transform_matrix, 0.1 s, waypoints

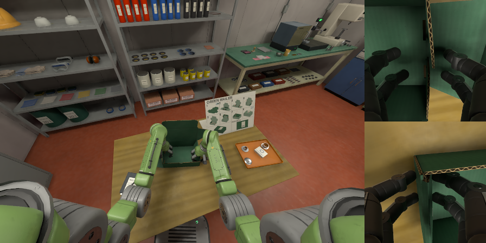R 460 -94 35, 0 17 -98, -5 98 17, 19, tips 18 -19 144, 18 16 144, -18 17 144, -18 -17 144. L 483 135 45, -1 0 -100, -4 100 0, 58, tips 18 32 146, 18 -42 146, -18 -33 147, -18 33 147. Base. Camera 111 2 814, 65 1 -76, 2 -100 0
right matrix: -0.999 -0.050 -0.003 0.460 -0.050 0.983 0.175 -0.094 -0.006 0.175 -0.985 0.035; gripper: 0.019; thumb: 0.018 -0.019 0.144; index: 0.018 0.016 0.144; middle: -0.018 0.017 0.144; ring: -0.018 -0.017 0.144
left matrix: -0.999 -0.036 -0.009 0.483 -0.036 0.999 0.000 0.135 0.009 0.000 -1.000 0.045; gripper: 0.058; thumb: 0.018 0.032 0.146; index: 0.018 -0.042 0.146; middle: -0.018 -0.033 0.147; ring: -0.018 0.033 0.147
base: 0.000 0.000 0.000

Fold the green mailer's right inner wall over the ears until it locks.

right matrix: -0.999 -0.052 -0.009 0.460 -0.053 0.984 0.172 -0.094 0.000 0.172 -0.985 0.034; gripper: 0.004; index: 0.018 0.013 0.143; middle: -0.018 0.013 0.143; ring: -0.018 -0.014 0.143
left matrix: -0.999 -0.038 -0.005 0.483 -0.038 0.999 0.000 0.135 0.005 0.000 -1.000 0.050; gripper: 0.051; thumb: 0.018 0.032 0.147; index: 0.018 -0.034 0.146
